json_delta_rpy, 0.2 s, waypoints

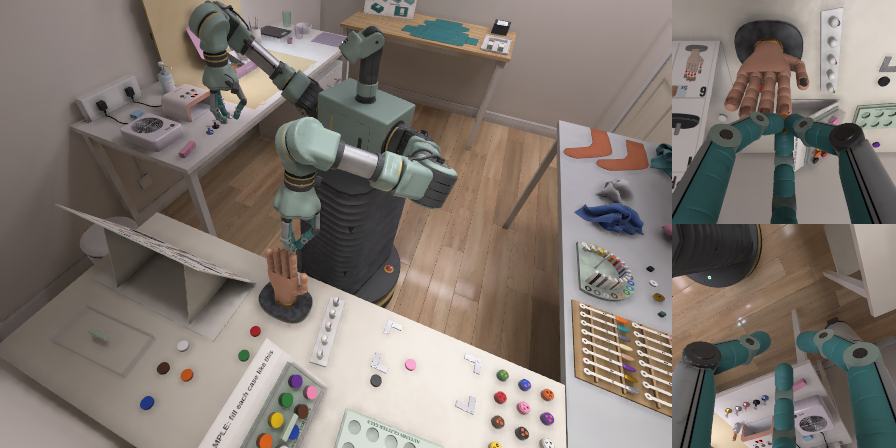R 375 -251 322, 0 1 -100, 74 -67 -1, 28, tips 0 -22 147, 19 11 147, -19 11 146. L 566 206 270, 20 6 -98, -70 71 -10, 2, tips 0 9 146, 8 -4 146, -7 -4 147. Base. Camera 891 552 844, -55 -40 -73, -63 77 6

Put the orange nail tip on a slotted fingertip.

{"right": {"position": {"x": 0.1, "y": 0.1, "z": 0.0}, "grip": 0.20, "index": {"index_x": 0.3, "index_y": 0.1, "index_z": 0.1}, "middle": {"middle_x": -0.3, "middle_y": 0.1, "middle_z": 0.1}}, "left": {"position": {"x": -0.7, "y": 0.0, "z": -3.2}, "rotation": {"roll": 0.0, "pitch": 0.0, "yaw": -0.1}, "grip": 0.00, "thumb": {"thumb_x": 0.0, "thumb_y": -1.3, "thumb_z": -0.5}, "index": {"index_x": -2.1, "index_y": 1.0, "index_z": -0.4}, "middle": {"middle_x": 1.6, "middle_y": 0.5, "middle_z": -0.4}}, "base": {"forward": 0.1, "left": 0.1, "turn_left": 0.0}}
